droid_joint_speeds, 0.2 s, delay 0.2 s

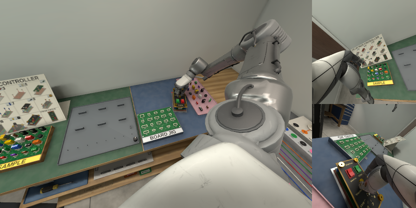R joints 66 92 -120 79 -7 56 48, 463 -556 71, 1 4 -100, 22 97 4, 2, tips 16 37 134, 18 61 135, 7 49 68, -11 46 60. L joints 51 73 -16 127 73 -99 54, 579 344 418, 0 0 -100, -100 0 0, 104, tips 9 10 133, 25 -112 135, 6 -113 135, -11 -113 131. Torso joints 826. Base. Head -39 48. Camera 116 -51 642, 51 -42 -75, -63 -77 0

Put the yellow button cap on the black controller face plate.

[0.00, 0.00, 0.00, 0.00, 0.00, 0.00, 0.00, 0.97, 0.000, -0.025, 0.006, 0.000, 0.021, 0.006, 0.000, 0.000, 0.000, 0.000, 0.000, 0.000, 0.00, 0.00, 0.00, 0.00, 0.00, 0.00, 0.00, 0.00, 0.000, 0.000, 0.000, 0.000, 0.000, 0.000, 0.000, 0.000, 0.000, 0.000, 0.000, 0.000, 0.000, 0.000, 0.000, 0.00, 0.00, 0.00]
